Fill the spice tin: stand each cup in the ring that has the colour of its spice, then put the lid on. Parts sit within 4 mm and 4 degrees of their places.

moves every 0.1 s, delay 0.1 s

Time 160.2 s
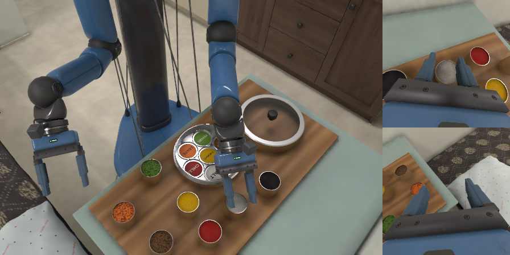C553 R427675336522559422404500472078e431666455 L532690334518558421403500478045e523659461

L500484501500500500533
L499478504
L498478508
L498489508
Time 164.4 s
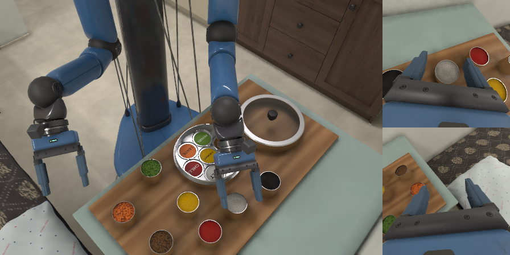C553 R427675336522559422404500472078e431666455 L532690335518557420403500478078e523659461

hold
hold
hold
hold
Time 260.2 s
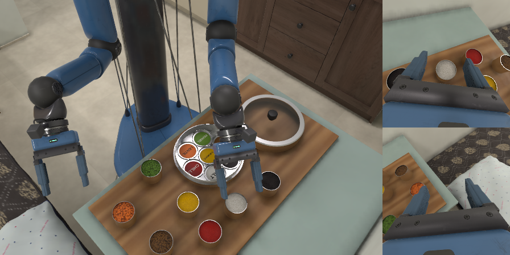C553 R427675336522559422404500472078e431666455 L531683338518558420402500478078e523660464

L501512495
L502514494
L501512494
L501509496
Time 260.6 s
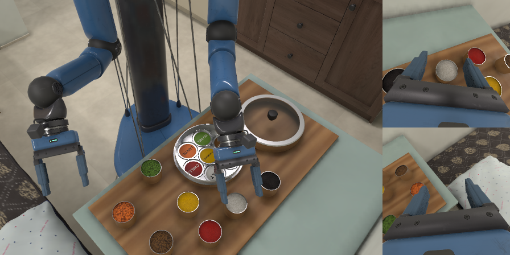C553 R427675336522559422404500472078e431666455 L532687336518558420403500478078e523659463

L500506497500500500467
L500503499
L500502500
L500501500
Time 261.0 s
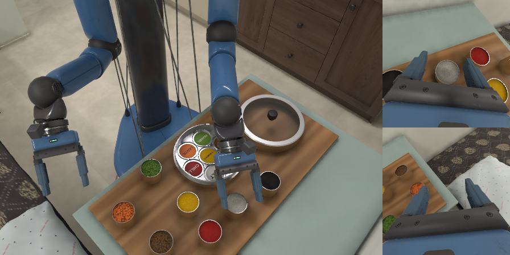C553 R427675336522559422404500472078e431666455 L532690335518558420403500478078e523659461

hold
hold
hold
hold
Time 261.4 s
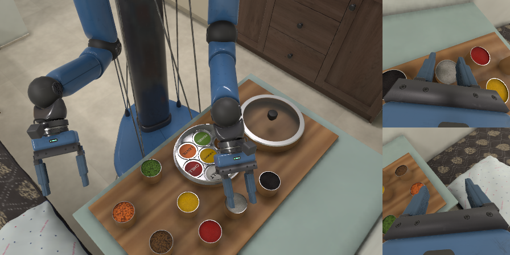C553 R427675336522559422404500472078e431666455 L532690334518558420403500478045e523659461

hold
L500492500
L500484501500500500533
L499479504
L498479508
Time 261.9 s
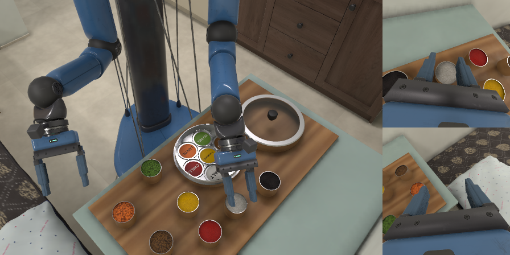C553 R427675336522559422404500472078e431666455 L532687335518558420403500478045e523659461

L498489508
L499501506
L500504503
hold
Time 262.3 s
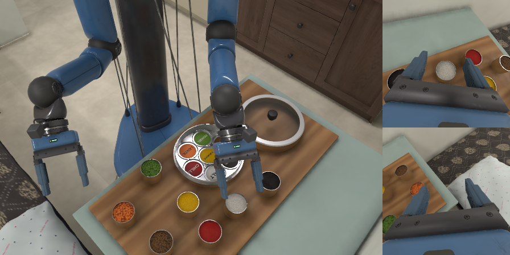C553 R427675336522559422404500472078e431666455 L531682338518558420403500478078e523660463

hold
hold
L500506498
L501512495
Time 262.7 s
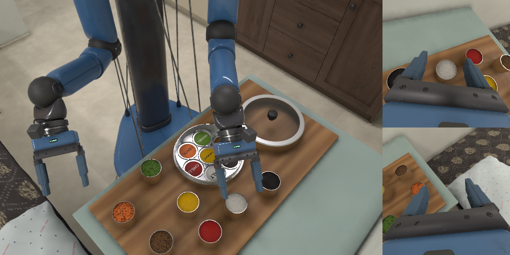C553 R427675336522559422404500472078e431666455 L531683338518558420403500478078e523660464

L501514493
L501513494
L501509496
L501506498500500500467
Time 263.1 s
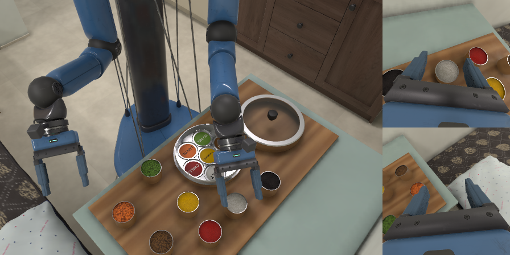C553 R427675336522559422404500472078e431666455 L532689335518558421403500478078e523659462

L500503499
L500502499
hold
hold
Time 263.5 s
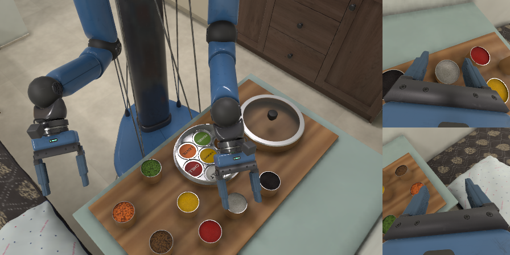C553 R427675336522559422404500472078e431666455 L532691334518558421403500478066e523659461

hold
hold
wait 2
L500492500
L500484501500500500533
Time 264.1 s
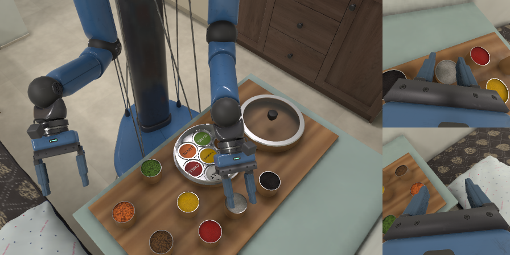C553 R427675336522559422404500472078e431666455 L532690334518558420403500478045e523659461

L499479505
L498478508
L498489508
L499501506
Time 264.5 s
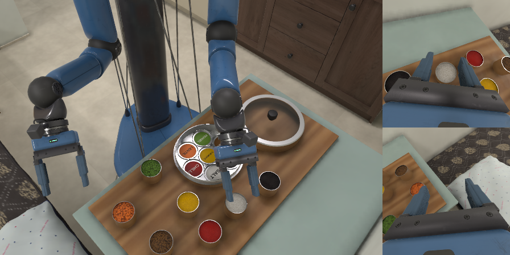C553 R427675336522559422404500472078e431666455 L531682336518558420403500478062e523659462

L500504503
hold
hold
hold
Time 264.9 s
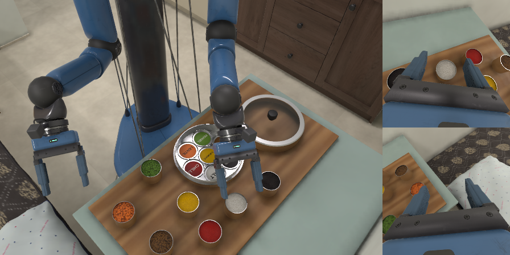C553 R427675336522559422404500472078e431666455 L531683338518558420403500478078e523660464

L500506498
L501513495
L502514494
L501512494
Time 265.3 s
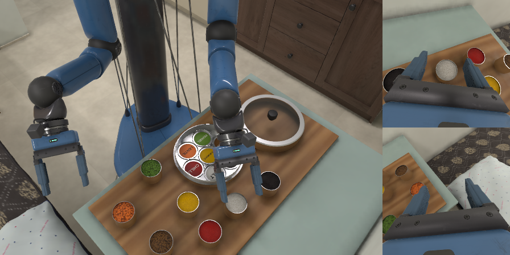C553 R427675336522559422404500472078e431666455 L531687336518558421403500478078e523659463

L500509495
L500506497500500500467
L501503499
L501502500
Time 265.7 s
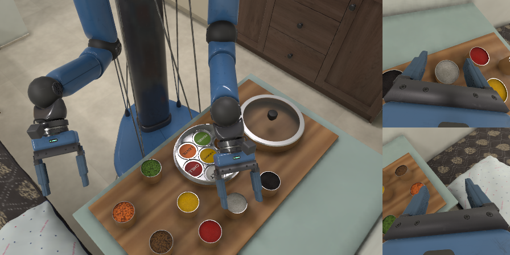C553 R427675336522559422404500472078e431666455 L532690334518558420403500478078e523659461

L500501500
hold
hold
hold
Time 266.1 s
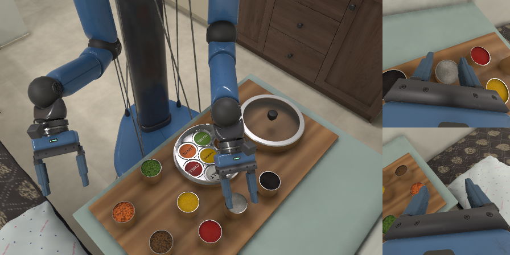C553 R427675336522559422404500472078e431666455 L532691334518558421403500478047e523659461

hold
hold
L500492500
L500484501500500500533
L499479504
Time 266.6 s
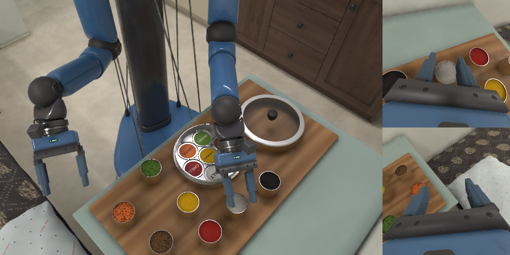C553 R427675336522559422404500472078e431666455 L532689334518558421403500478045e523659461

L498478507
L498489508
L499501507
L500504503
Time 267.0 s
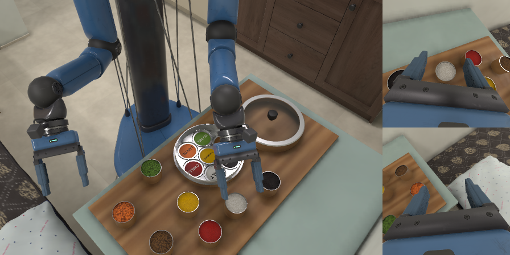C553 R427675336522559422404500472078e431666455 L531682337518558421403500478078e523659463

hold
hold
hold
L501506498
L501513495
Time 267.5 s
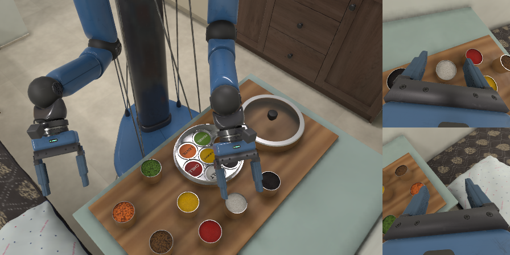C553 R427675336522559422404500472078e431666455 L531683338518558421403500478078e523660464

L501514494
L501512495
L501509496
L501506498500500500467
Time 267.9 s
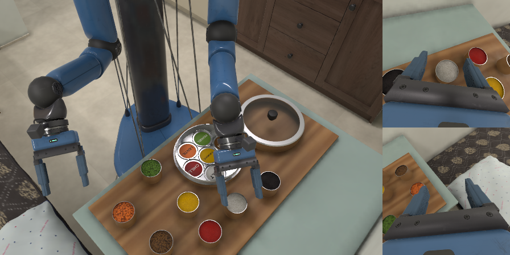C553 R427675336522559422404500472078e431666455 L532688335518558421403500478078e523659462

L500503499
L500502500
L500501500
hold
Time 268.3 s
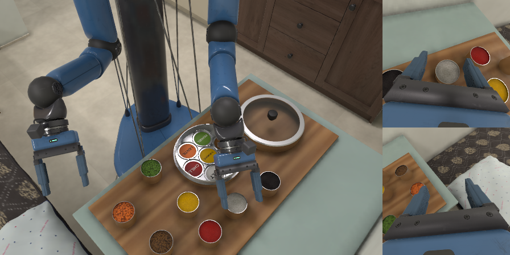C553 R427675336522559422404500472078e431666455 L532690335518558421403500478078e523659461

hold
hold
hold
hold
L500492500
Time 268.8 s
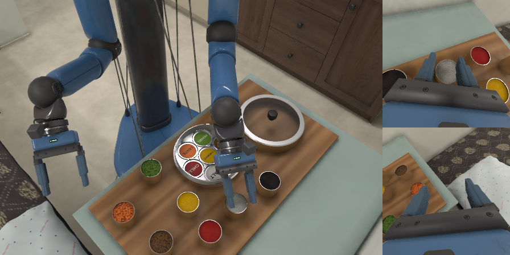C553 R427675336522559422404500472078e431666455 L532691335518558421403500478045e523659461

L499484501500500500533
L499478504
L499478507
L499489508
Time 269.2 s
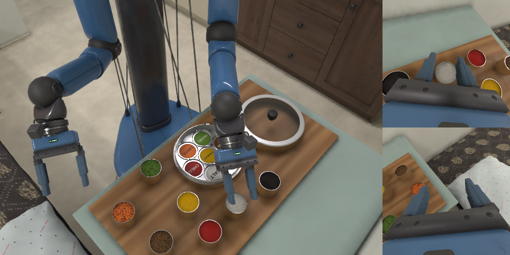C553 R427675336522559422404500472078e431666455 L532685335518558421403500478045e523659462

L498502506
L499504503
hold
hold
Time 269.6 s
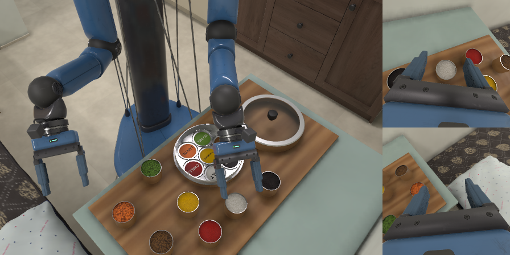C553 R427675336522559422404500472078e431666455 L531683338518558421403500478078e523660464

hold
hold
L501507497
L501513494
L501514494
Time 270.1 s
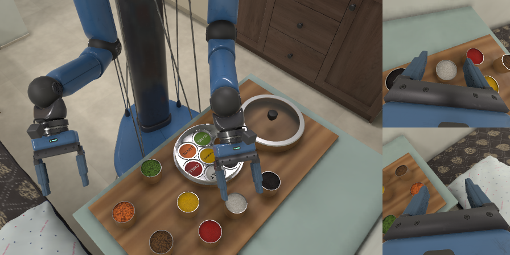C553 R427675336522559422404500472078e431666455 L531685337518558421403500478078e523660463

L501512495
L501509496
L501506497500500500467
L500503498
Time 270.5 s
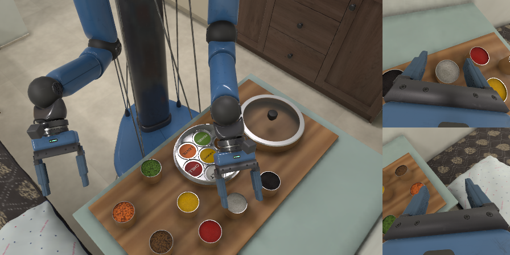C553 R427675336522559422404500472078e431666455 L532690335518558421403500478078e523659461

L500502500
hold
L500500500
hold
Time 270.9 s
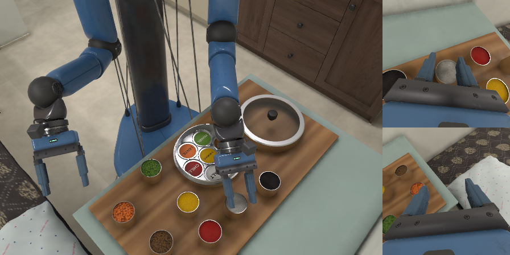C553 R427675336522559422404500472078e431666455 L532691334518558421403500478045e523659461

hold
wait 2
L500492500
L500484501500500500533
L499478505
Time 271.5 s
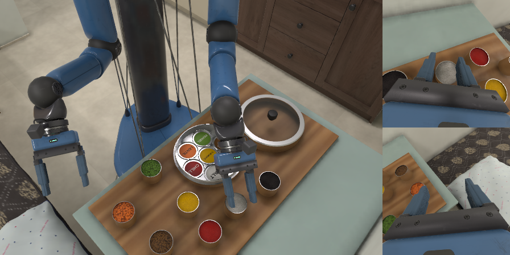C553 R427675336522559422404500472078e431666455 L532688334518558421403500478045e523659461

L498478508
L498489508
L499502506
hold
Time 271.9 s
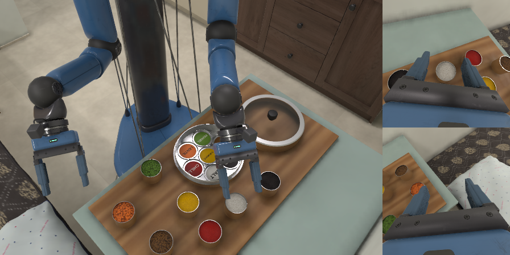C553 R427675336522559422404500472078e431666455 L531682337518558421403500478069e523659463

L500502501
hold
hold
L500506497
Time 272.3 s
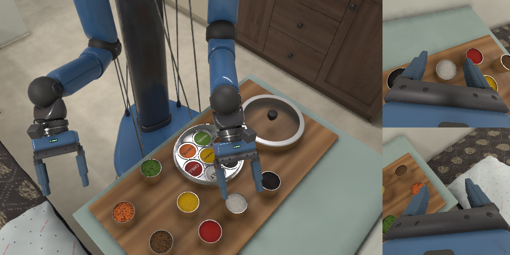C553 R427675336522559422404500472078e431666455 L531683338518558421403500478078e523660464

L501512494
L502514494
L501512494
L501509496
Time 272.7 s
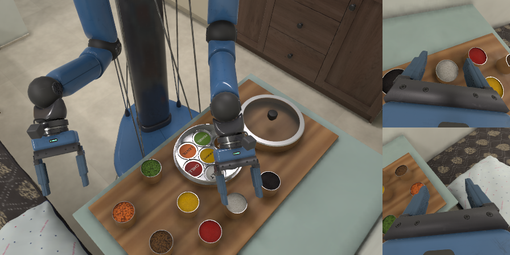C553 R427675336522559422404500472078e431666455 L532688336518558421403500478078e523659462

L500506498500500500467
L500503499
L500502499
hold
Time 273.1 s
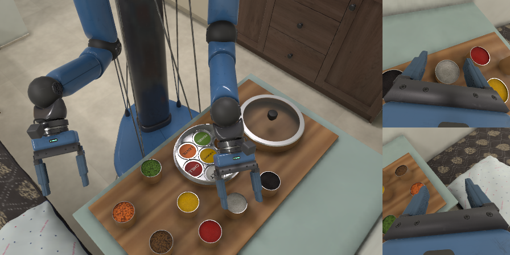C553 R427675336522559422404500472078e431666455 L532690334518558421403500478077e523659461

hold
hold
hold
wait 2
L500492500
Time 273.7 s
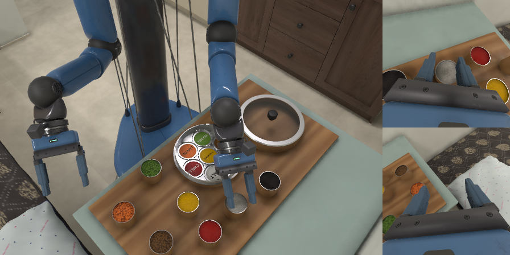C553 R427675336522559422404500472078e431666455 L532691334518558421403500478045e523659461

L500484501500500500533
L499478504
L498478508
L498489508
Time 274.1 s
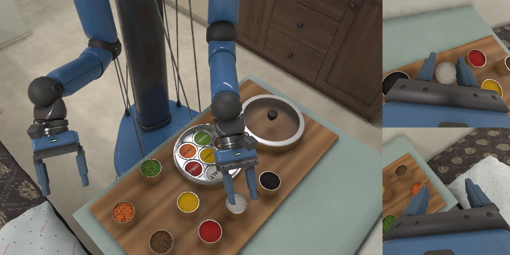C553 R427675336522559422404500472078e431666455 L532685335518558421403500478045e523659461

L499502506
L500504503
L500502501
hold
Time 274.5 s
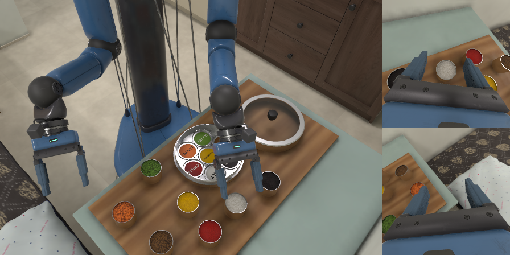C553 R427675336522559422404500472078e431666455 L531683338518558421403500478078e523660463

hold
L501506498
L502512495
L502514494
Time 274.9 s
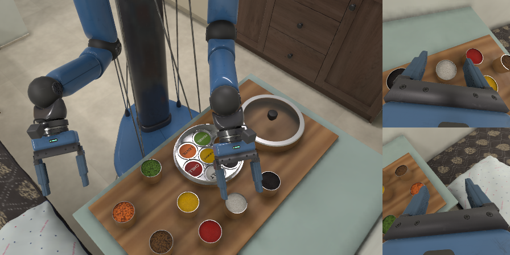C553 R427675336522559422404500472078e431666455 L531684337518558421403500478078e523660463

L501512494
L500509496
L500506498499500500467
L500503499
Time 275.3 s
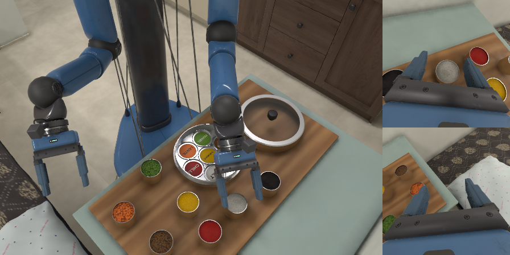C553 R427675336522559422404500472078e431666455 L532689335519558421403500478078e523659461

L500502499
L500501499
hold
hold
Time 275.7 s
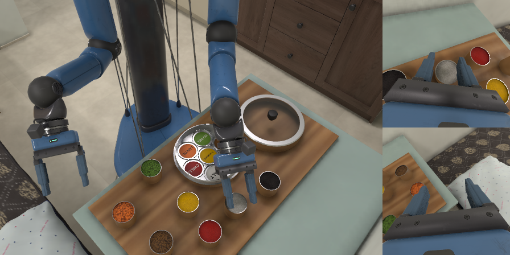C553 R427675336522559422404500472078e431666455 L532691334519557420403500478045e523659461

hold
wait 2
L500492501
L500484501500500500533
L499479504
